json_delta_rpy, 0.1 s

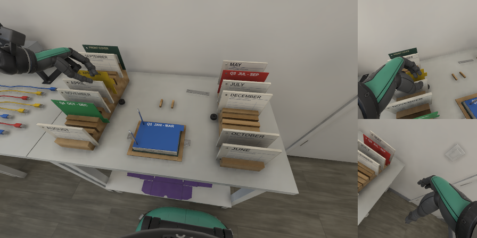R 404 -404 258, 1 1 -100, 100 0 1, 96, tips 15 -12 123, 21 106 124, 4 106 125, -13 107 122, -28 104 102. L 496 358 172, 17 -48 -86, -98 -9 -15, 17, tips 15 -31 124, 24 -63 125, 6 -63 125, -10 -40 66, -22 -39 59. Base. Head 8 45. Camera 143 11 464, 59 10 -80, 14 -99 -2

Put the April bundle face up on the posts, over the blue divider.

{"left": {"position": {"x": 0.2, "y": -0.9, "z": -7.3}, "grip": 0.18}}
